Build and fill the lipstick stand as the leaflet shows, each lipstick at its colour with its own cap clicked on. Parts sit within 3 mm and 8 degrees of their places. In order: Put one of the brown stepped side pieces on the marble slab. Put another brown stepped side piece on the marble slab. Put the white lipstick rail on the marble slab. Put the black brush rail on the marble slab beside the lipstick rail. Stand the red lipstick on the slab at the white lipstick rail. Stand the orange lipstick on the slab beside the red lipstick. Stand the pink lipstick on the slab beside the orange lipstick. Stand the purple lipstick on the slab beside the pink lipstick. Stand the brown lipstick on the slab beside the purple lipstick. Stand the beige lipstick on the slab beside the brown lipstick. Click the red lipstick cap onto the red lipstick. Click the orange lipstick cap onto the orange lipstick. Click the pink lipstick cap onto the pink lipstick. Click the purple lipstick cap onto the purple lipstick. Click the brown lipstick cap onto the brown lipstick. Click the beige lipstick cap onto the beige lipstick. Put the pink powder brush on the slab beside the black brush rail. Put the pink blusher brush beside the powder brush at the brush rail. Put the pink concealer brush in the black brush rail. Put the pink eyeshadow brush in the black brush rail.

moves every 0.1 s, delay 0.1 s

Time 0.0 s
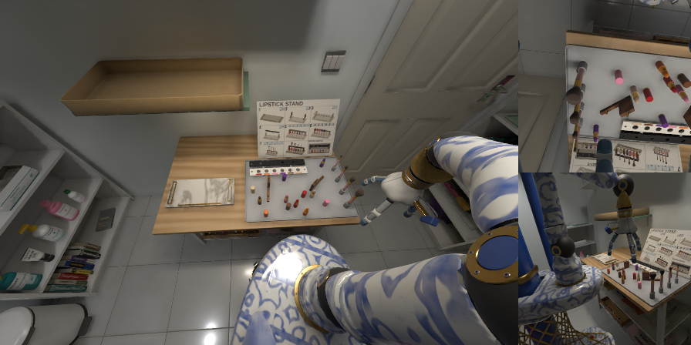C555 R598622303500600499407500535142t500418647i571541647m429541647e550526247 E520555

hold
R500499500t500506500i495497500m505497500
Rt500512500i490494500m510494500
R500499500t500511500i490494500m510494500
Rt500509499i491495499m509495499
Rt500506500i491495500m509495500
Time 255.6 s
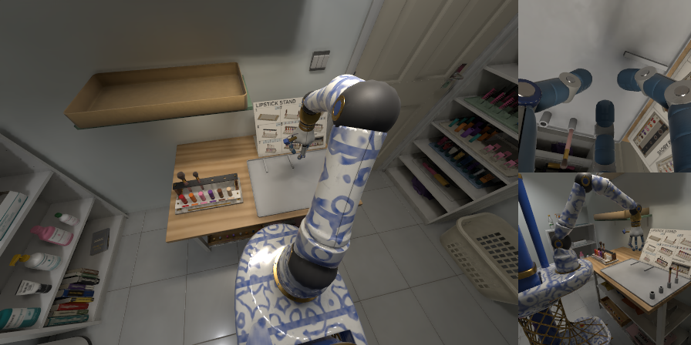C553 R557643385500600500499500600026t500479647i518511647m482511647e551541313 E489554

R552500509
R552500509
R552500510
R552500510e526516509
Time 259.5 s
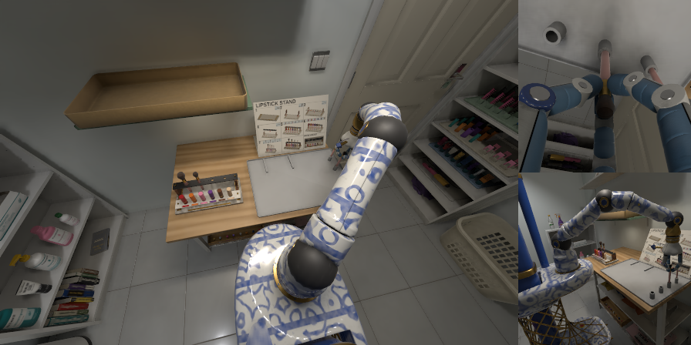C553 R612657395500600500499500600005t500489646i510506646m491505646e577565326 E489554

R486459497
R473463494
R460472493
R452482492
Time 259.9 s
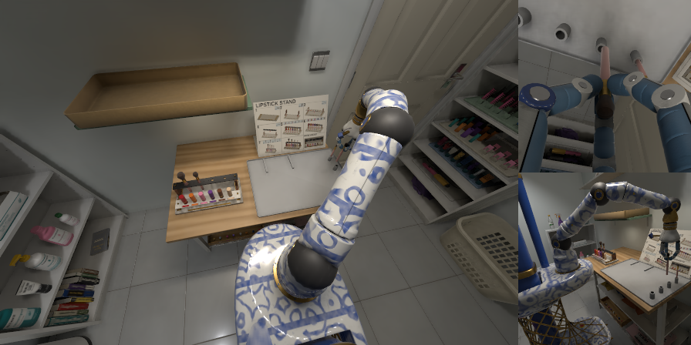C553 R603642393501600500499500600005t500489646i510506646m491505646e570554321 E489554

R449489490
R448495490
R448498490
R447500490e481486489
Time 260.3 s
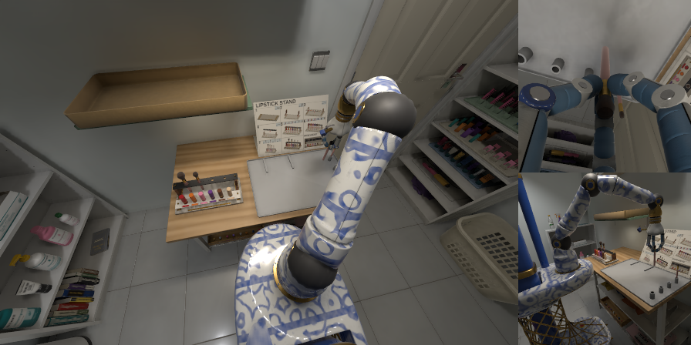C553 R581638389501600500499500600005t500489646i510506646m491505646e559545315 E489554

R448500490
R448500490
R447499490
R447499490
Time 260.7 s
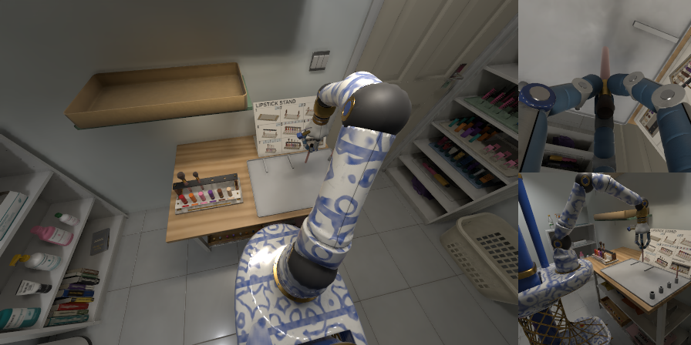C553 R558638385501600500499500600005t500489646i510506646m491505646e550540311 E489554

R448500490
R448500490
R447500490
R447500490500500501500
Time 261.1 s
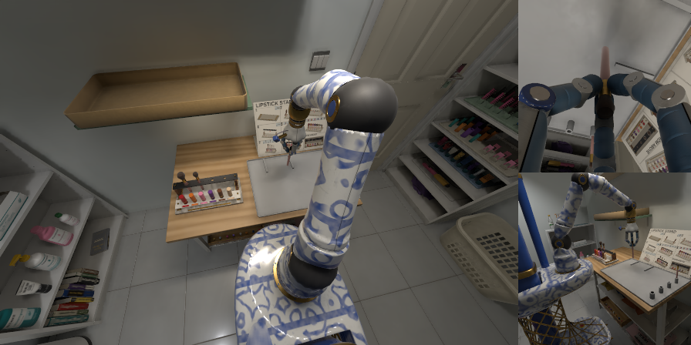C553 R536638381501600500499500600005t500489646i510506646m491505646e542537309 E489554

R448499490
R448499490
R448500490
R448500490
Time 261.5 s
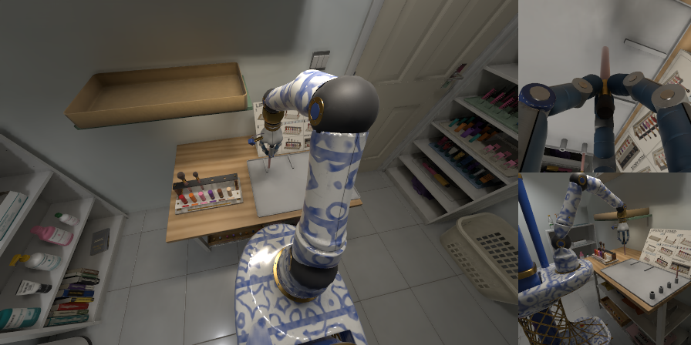C553 R513638377501600501499499600005t500489646i510506646m491505646e534537308 E489554

R448500489
R448500490
R448500490e484506507
R448500490
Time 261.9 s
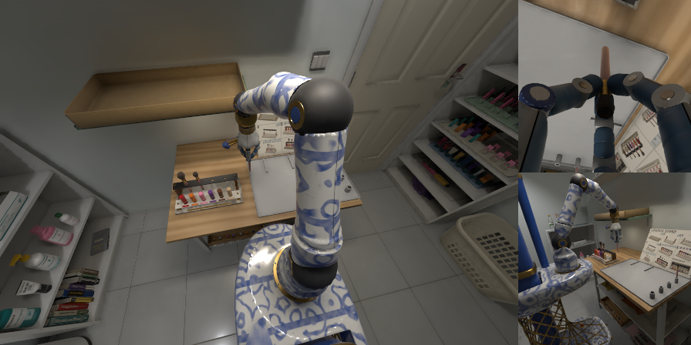C553 R490638373501600501499500600005t500489646i510506646m491505646e526539311 E489554

R448499490
R447499490
R448500489
R452502490
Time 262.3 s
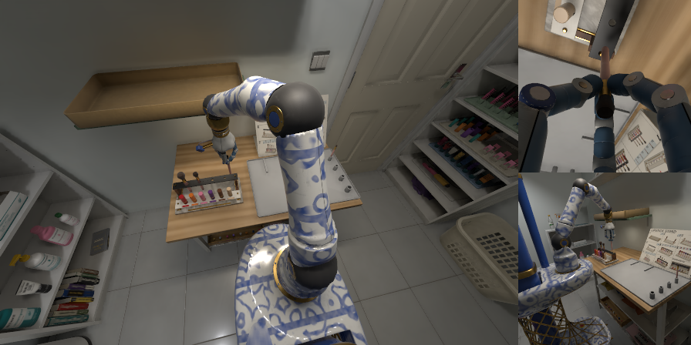C553 R467637369501600500499500600005t500489646i510506646m491505646e516543314 E489554

R459504492
R471509495
R483514497
R493511498
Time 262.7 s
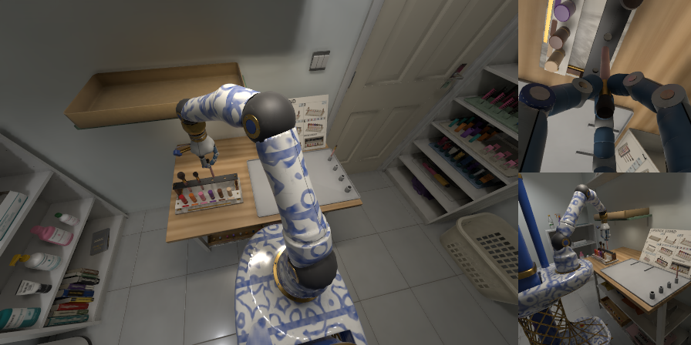C553 R452640366501600501499499600005t500489646i510506646m491505646e508548317 E489554

R499505499
R501501500
R500500500500500501500
hold
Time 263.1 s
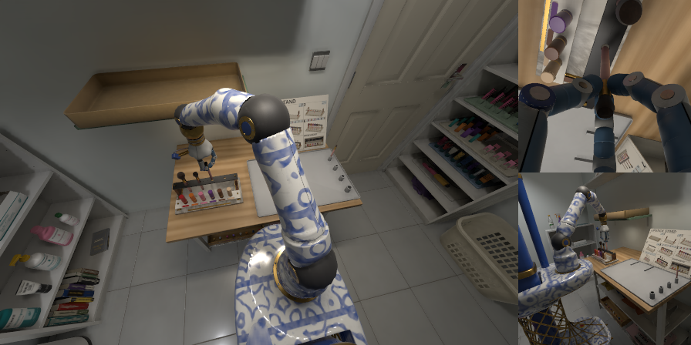C553 R451643366501600501499499600005t500489646i510506646m491505646e508548317 E489554

hold
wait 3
R501500500
R501501500500500499500
R500502500
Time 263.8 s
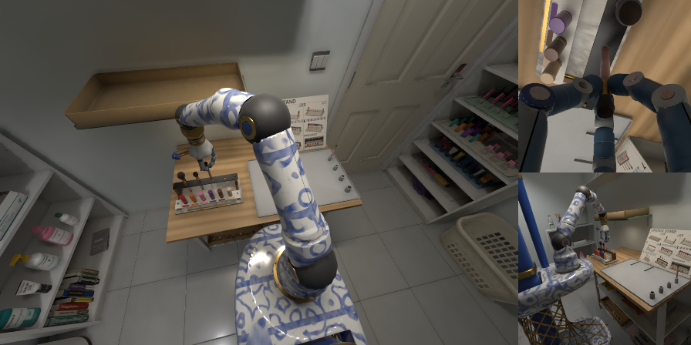C553 R451643366501600501499499600005t500489646i510506646m491505646e508548317 E489554

R500503500499500499500
R500504500
R500504500
R500504499
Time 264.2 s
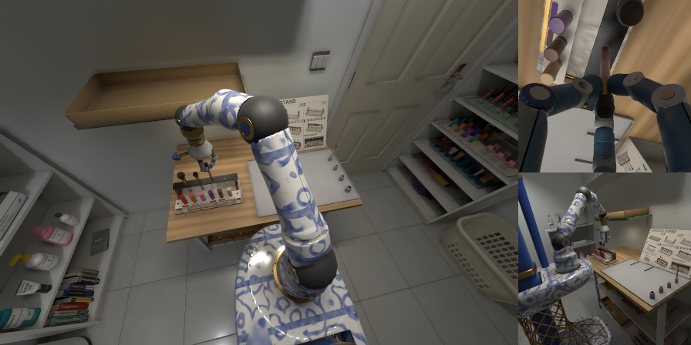C553 R451645366502600500499500600005t500489646i510506646m491505646e507549318 E489554

R501504499
R501503500
hold
R500500500
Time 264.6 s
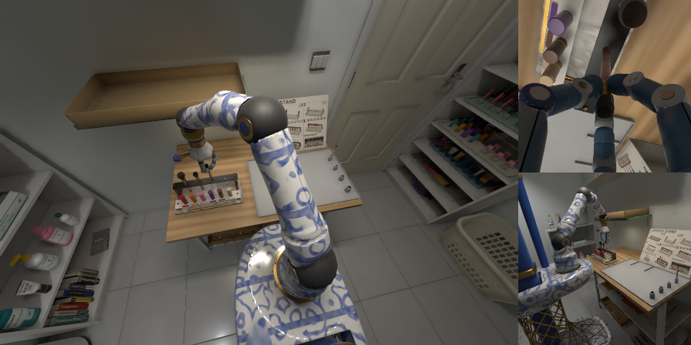C553 R451646365502600500499500600005t500489646i510506646m491505646e507549318 E489554

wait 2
R500505500
R500511500
R500517500
R500521500
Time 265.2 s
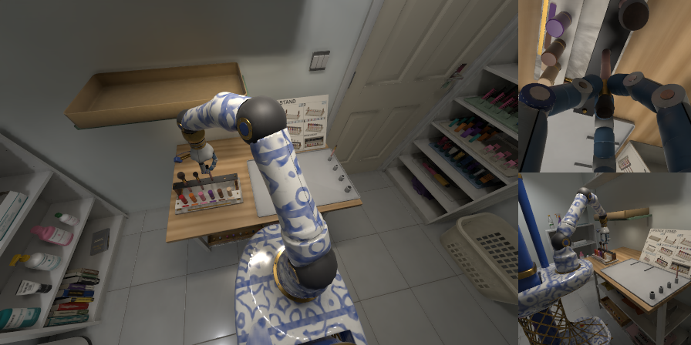C553 R451649366502600500499500600005t500489646i510506646m491505646e506551319 E489554

R500522500
R500520500
R500515500
R500510500
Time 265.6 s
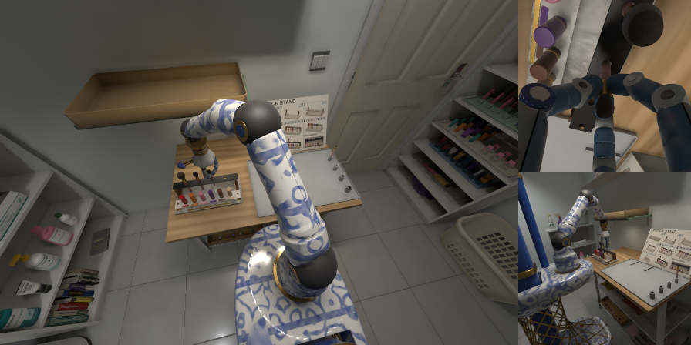C553 R451658365502600500499500600005t500489646i510506646m491505646e504554322 E489554

R501506500
R501504500
hold
hold
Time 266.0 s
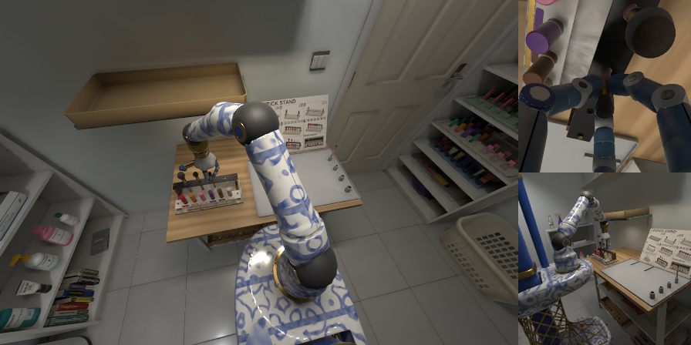C553 R451661366502600500499500600005t500490646i510506646m491505646e504555322 E489554

R500501500t500507496i492495495m509496495
Rt500502499i497498499m503499499
Rt500499500i501500500m499500500
Rt500499500i501501500m499500500
Rt500498500i502501500m498501500
Rt500498500
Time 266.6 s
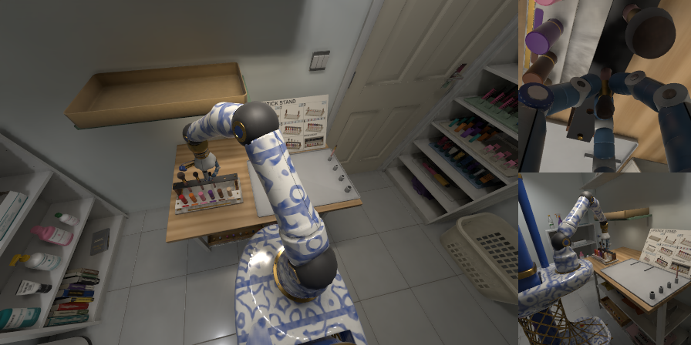C553 R451661366502600500499500600009t500488646i512507646m489505647e504555322 E489554

Rt500497500i502501500m497502500
Rm497502500
Rt500498500
Ri501501500
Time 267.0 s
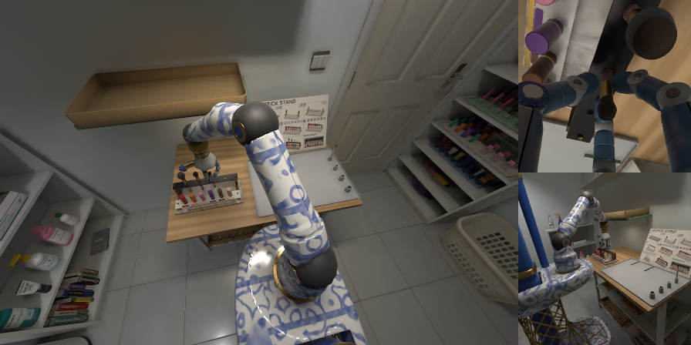C553 R451661366502600500499500600015t500485646i513508646m486507647e504555322 E489554

R500498500t500497500i503502500m497502500
R500492500t500496500i504502500m497502500
R500483500m497502500
R500473500
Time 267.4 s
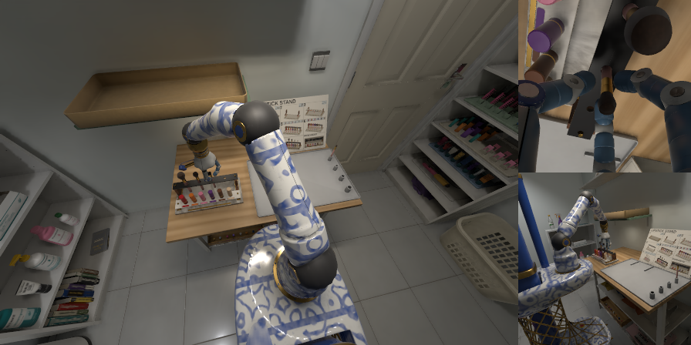C553 R451657366502600500499500600022t500481646i517509646m484509646e504553321 E489554

R500464500e510488492
R501458500
R501456500
R500455499
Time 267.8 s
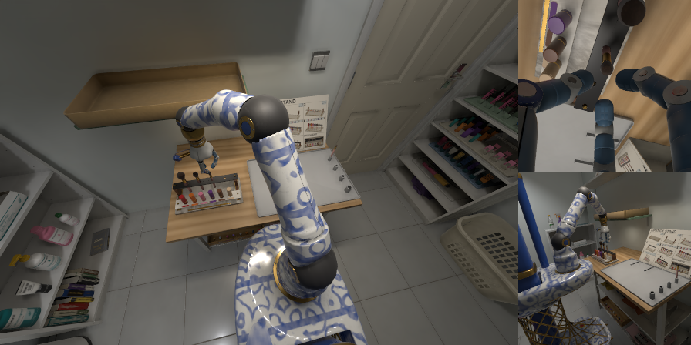C553 R451640366501600500499500600024t500480646i517510646m483510647e508548317 E489554

R500455500
R500454500
R500454500
R502453500
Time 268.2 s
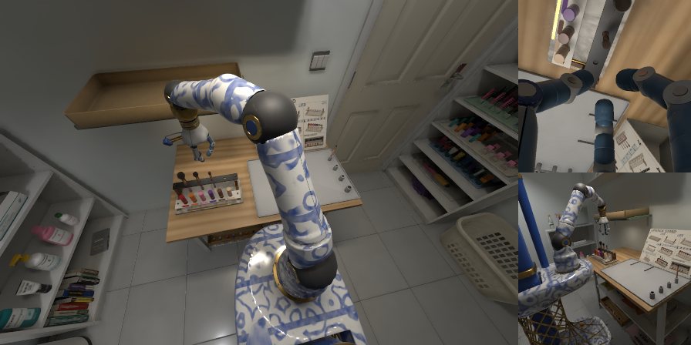C553 R451618366501600500499500600024t500480646i517510646m483510647e510544312 E489554

R505451501
R510450503500500499500
R517450505501500499500
R526455508
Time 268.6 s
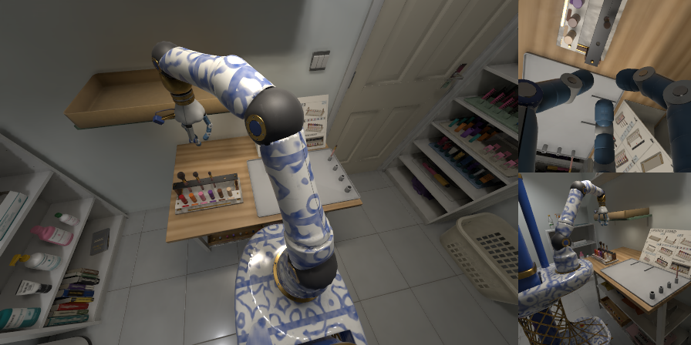C553 R455599367502600501499499600024t500480646i517510646m483510647e512541309 E489554

R534459510501500499500
R541467512
R545473514
R548481515500500498500
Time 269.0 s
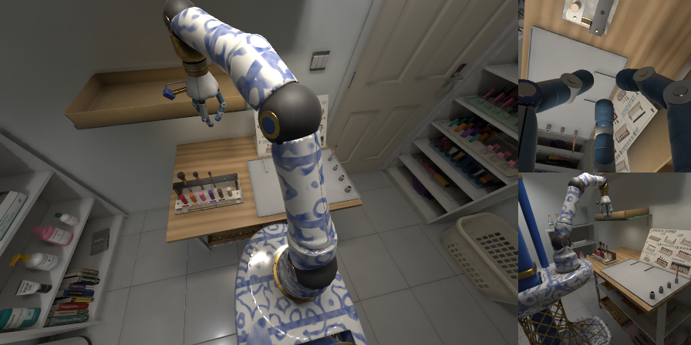C553 R472584372502600502499498600024t500480646i517510646m483510647e519538307 E489554

R550486515501500498500
R551490516
R552492516501500499500
R552496516501500498500
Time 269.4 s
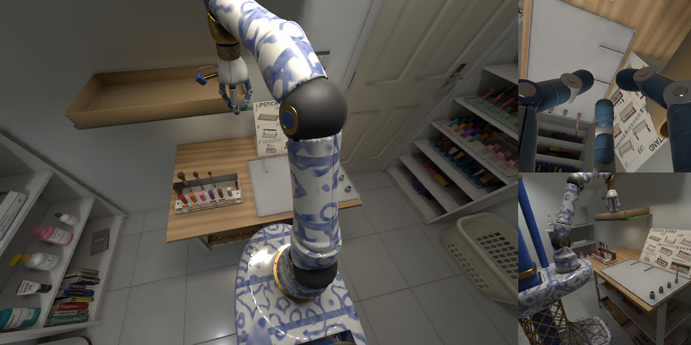C553 R494579378503600503499497600024t500480646i517510646m483510647e527536305 E489554

R552499515
R552501515
R553501516501500499500
R552503516
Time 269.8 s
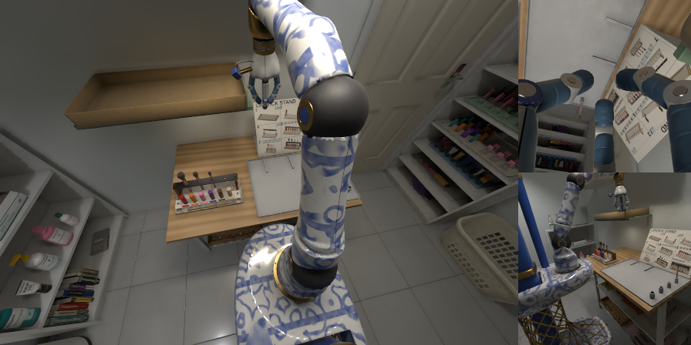C553 R517579385504600504499496600024t500480646i517510646m483510647e533535305 E489554

R552504516501500498500e518504507
R552506516
R552507516501501499500
R551509515
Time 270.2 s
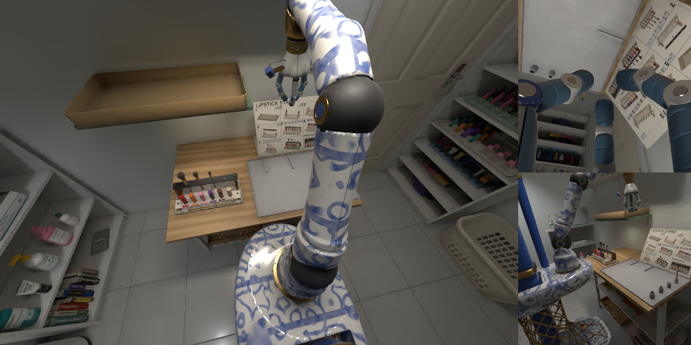C553 R539581391505600505499495600024t500480646i517510646m483510647e541538309 E489554

R551510515501500498500
R551513516
R550515515502500499500
R549518515
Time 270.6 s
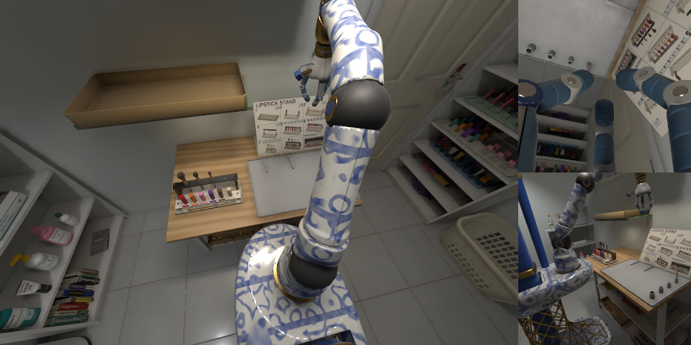C554 R562587398506600506499494600024t500480646i517510646m483510647e548542315 E489554

R548520514501500499500
R546525515501500498500
R545528514
R543531512
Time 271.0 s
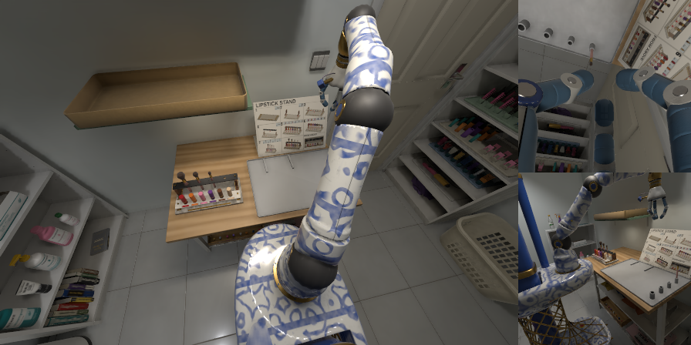C553 R584599404507600506499494600024t500480646i517510646m483510647e557550322 E489554

R540535512502500499500
R535539511
R532542510
R528545509501500499500
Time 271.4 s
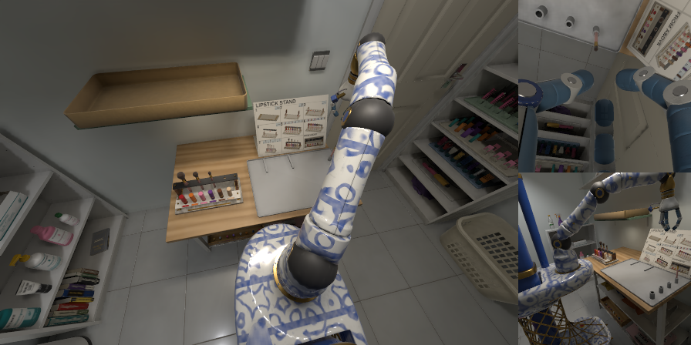C553 R598614408507599508498492600024t500480646i517510646m483510647e565558328 E489554

R523547508502500498500
R518549505
R514551504
R509549504
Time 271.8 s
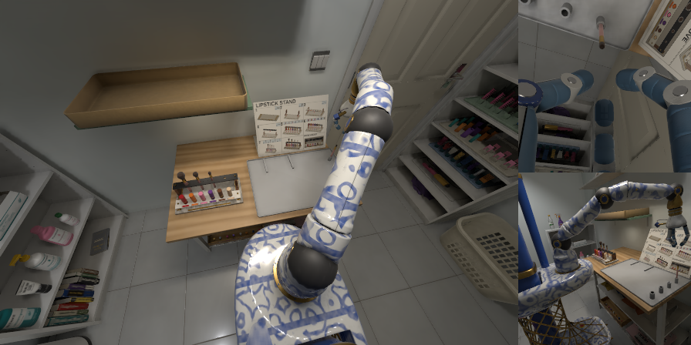C553 R607635411509599509498491600024t500480646i517510646m483510647e570565331 E489554

R505544502501501499500
R503535501
R501525500
R500515500
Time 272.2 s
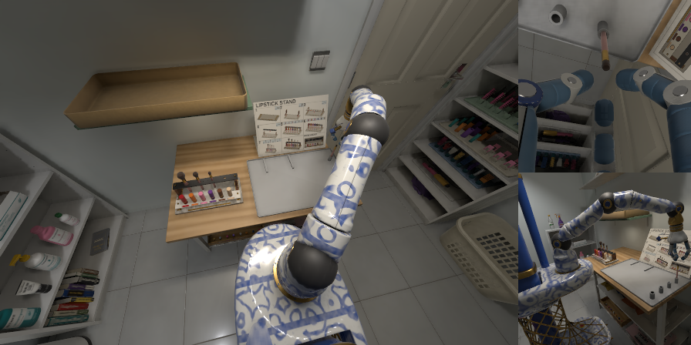C553 R608652411510599509499491600024t500480646i517510646m483510647e571570333 E489554

R500506500
R500502500
hold
hold
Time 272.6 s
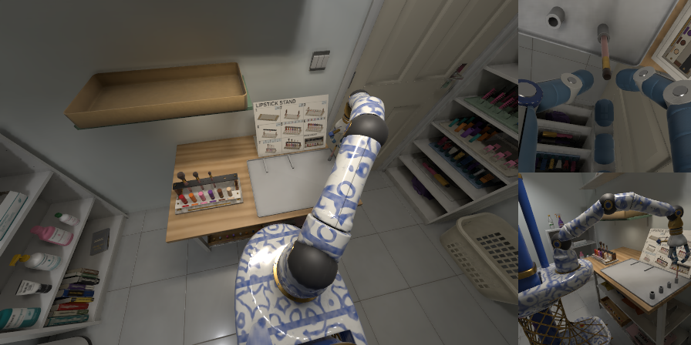C553 R608653411510599510499491600024t500480646i517510646m483510647e571570333 E489554

hold
R499508501
R499516501
R499519501
R500517501t500502500i498499500m502499500
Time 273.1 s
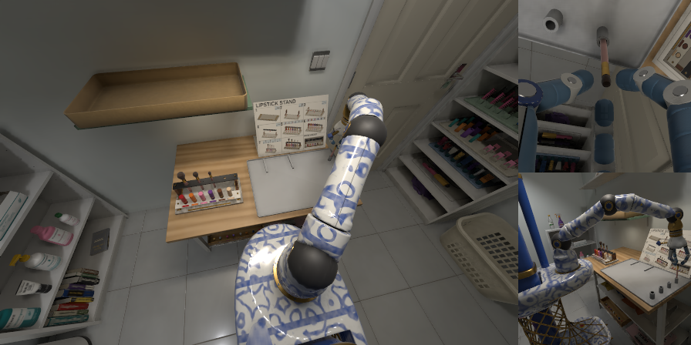C554 R608658412510599509499491600024t500480646i517510646m483510647e572572334 E489554

R500513500t500504500i496498500m504498500
R500509500i496498500m504498500
Rt500504500i496498500m504498500
Rt500504501i496498500m505498500
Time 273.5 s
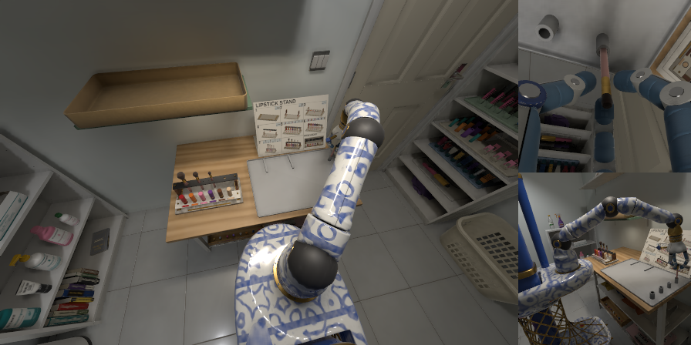C553 R608663412510599509499491600016t500484646i514508647m486508647e572574335 E489554

Rt500504501i496498500m504498500
Rt500504500i496498500m505497500
Rt500506500i496497500m505497500
Rt500506500i495497500m505497500
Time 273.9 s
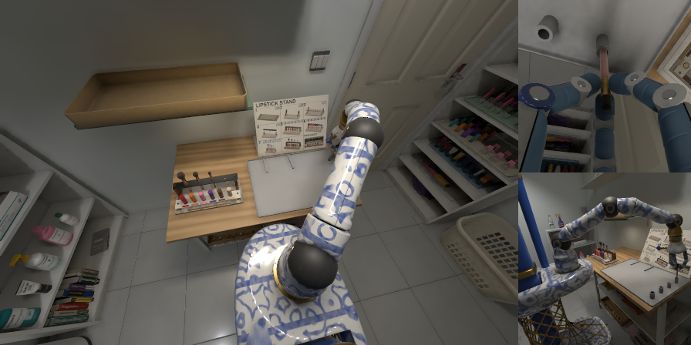C553 R608663412510599510499491600007t500489647i510506647m490506647e572574335 E489554

Rt500502499i497498498m503498498
Rt500505496i492495494m508495494
Rt500508494i488493491m513492491
Rt500510494i487493492
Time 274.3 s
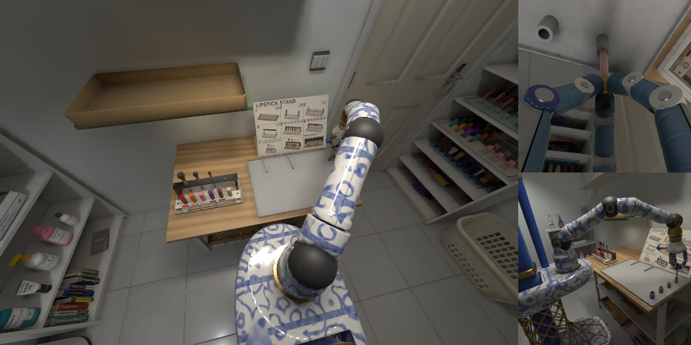C553 R608663412510599510499491600004t500490647i509505646m492505647e572574335 E489554

R500499500t500509495i488494493m512494493
R500495500
R500489500e503496496
R500481500
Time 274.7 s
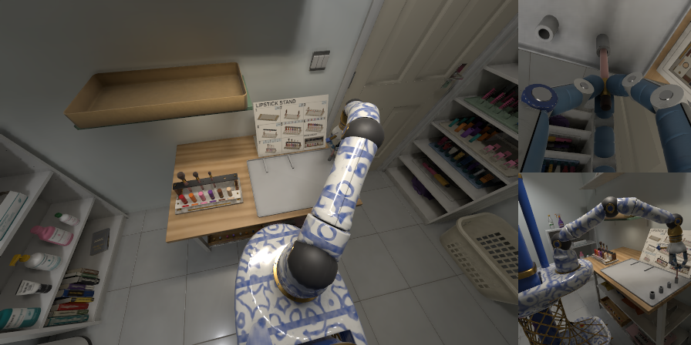C553 R608661412510599510499491600003t500491646i509505646m492505646e573573334 E489554

R500474499
R495466498
R488459497
R475463492
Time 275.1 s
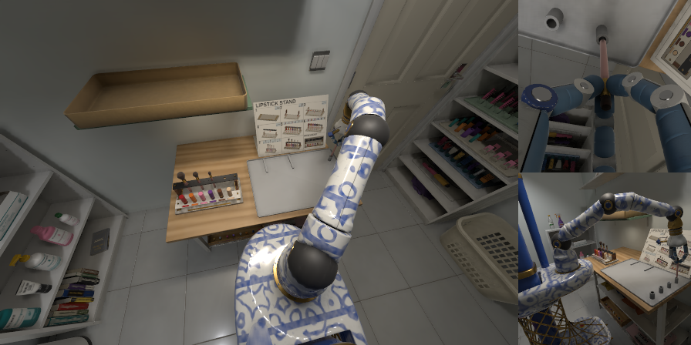C553 R607649411510599510499490600003t500491646i509505646m492504646e570566331 E489554

R463471488500499500500
R455480486
R452488485
R450494485
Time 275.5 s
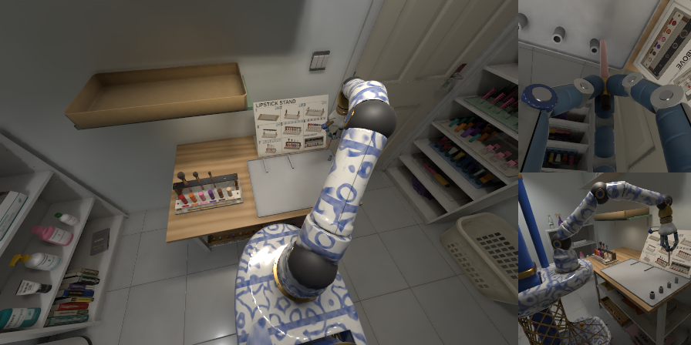C553 R590638406510599511498489599003t500491646i509505646m492504646e561552324 E489554

R450498484
R450499484
R450500484
R449500484
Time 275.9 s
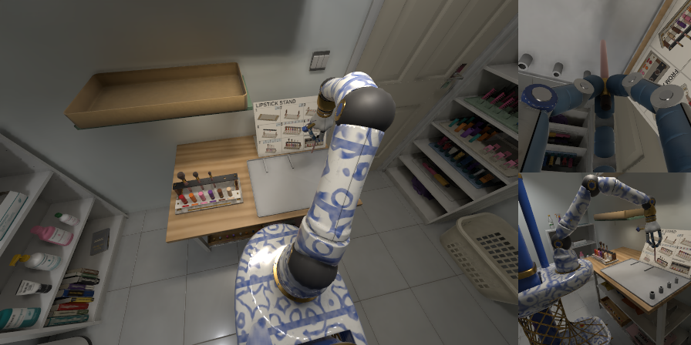C553 R569637400510599511498489599003t500491646i509505646m492504646e550544317 E489554

R449500485
R450500485
R450500484
R450499484
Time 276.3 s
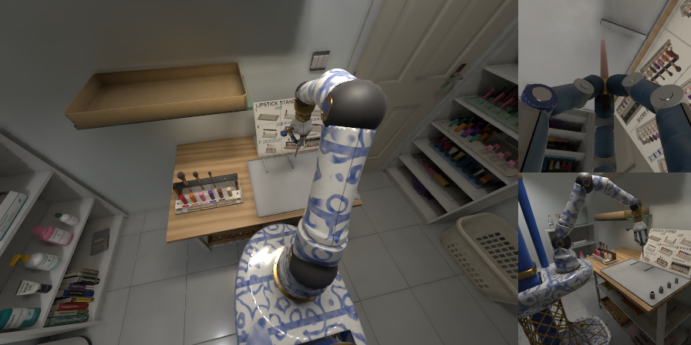C553 R547637393510599511498490599003t500491646i509505646m492504646e541539312 E489554

R450499484
R450500484
R450500484
R450500484i489493493m513495492
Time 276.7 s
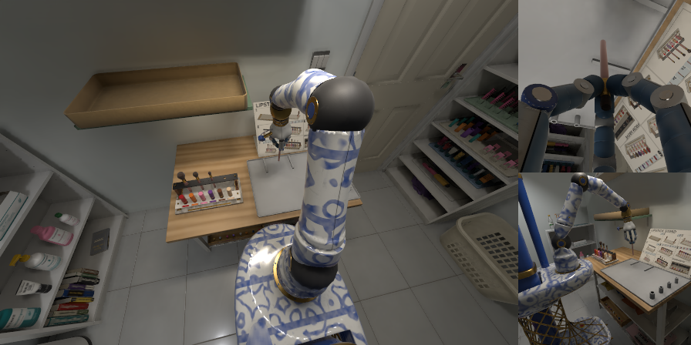C553 R525637386511599511498490599003t500491646i509505646m492504646e534537309 E489554

R450500484
R450500484500500501500e488501499
R450500485
R450500485
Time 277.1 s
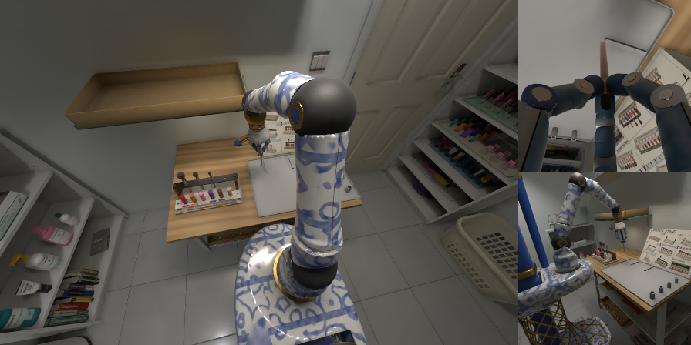C553 R503637380510599511498489599003t500491646i509505646m493505646e527537308 E489554

R449500484
R450500484
R452500484
R454501485
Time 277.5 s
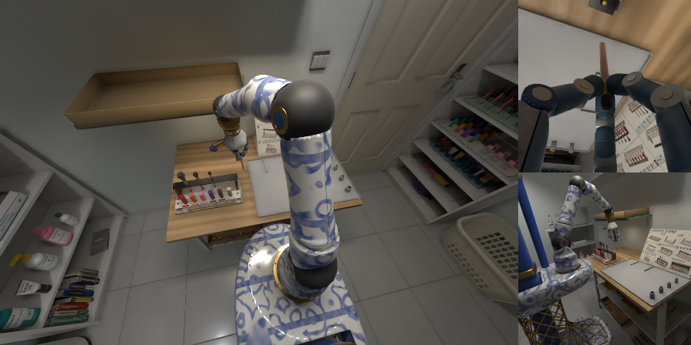C553 R479637372510599511498489599003t500491646i509505646m493505646e519539309 E489554

R459504487m511494493
R472510491
R485513495
R494510498
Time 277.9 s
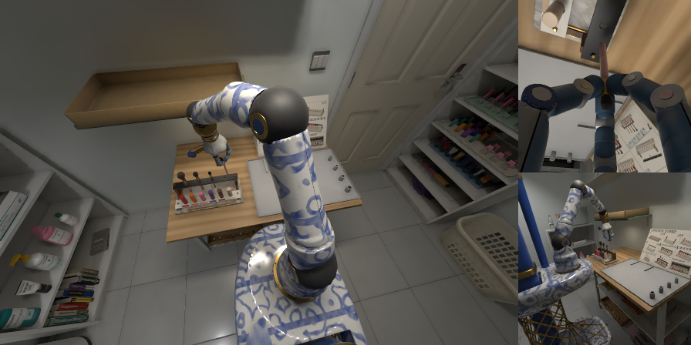C553 R466640368511599511498489599003t500491646i509505646m493505646e512542311 E489554

R498505500500500501500
R500502500
hold
hold
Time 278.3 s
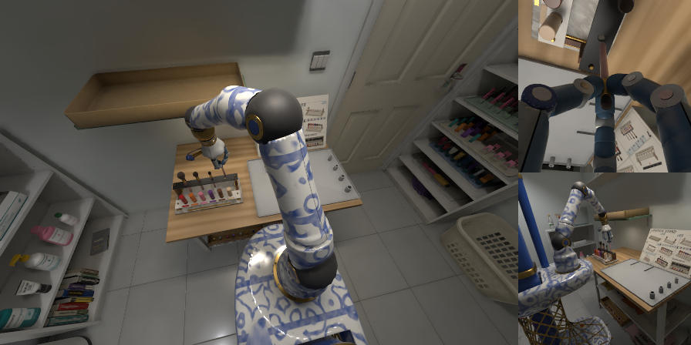C553 R465642368510599511498489599003t500491646i509505646m493505646e512543311 E489554

hold
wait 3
R501500500499500501500
R501500500498500502500i487494493
R501501500497500503500
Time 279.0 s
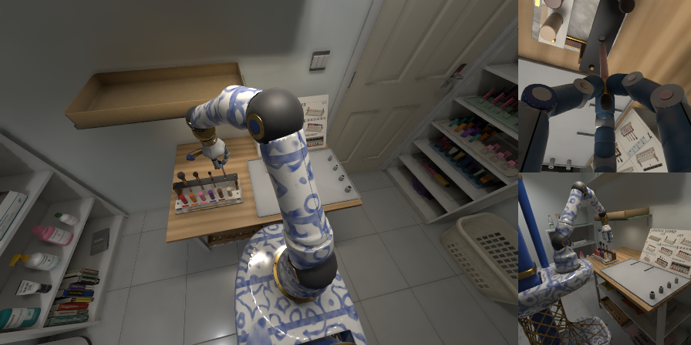C553 R466642368508599510498491600003t500491646i509505646m492505646e512543312 E489554

R501502500497500504500
R501502500498500503500
R501503500499500502500
R501504500
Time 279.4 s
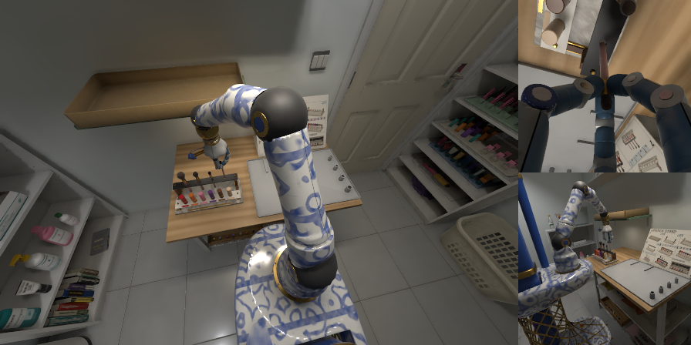C553 R466643368504600506499494600003t500491646i509505646m492505646e514543313 E489554

R501504500
R500504500
R500504500
R500503500
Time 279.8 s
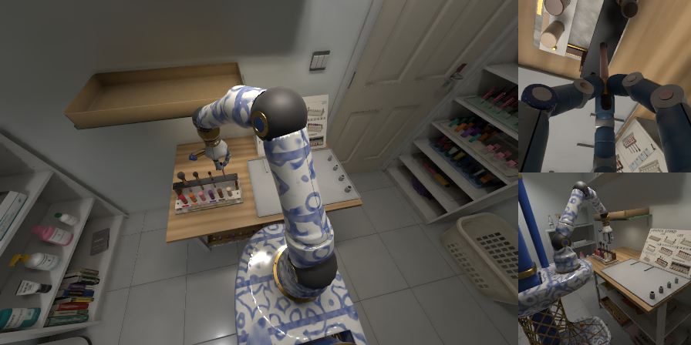C553 R466645368504600506499494600003t500491646i509505646m492505646e514543313 E489554

hold
hold
hold
R500505500
R500511500
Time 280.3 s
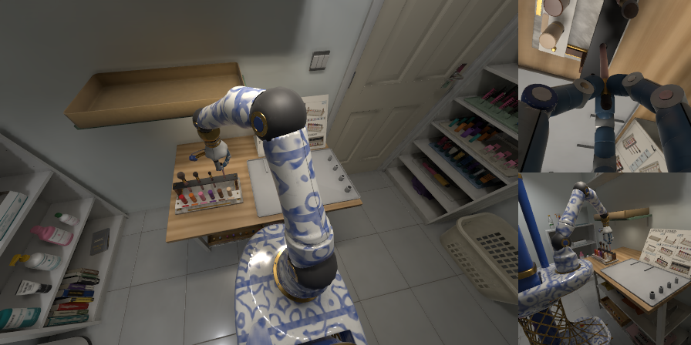C553 R466645368504600506499494600003t500491646i509505646m492505646e513544314 E489554

R500517500
R500520500
R500521500
R500520500
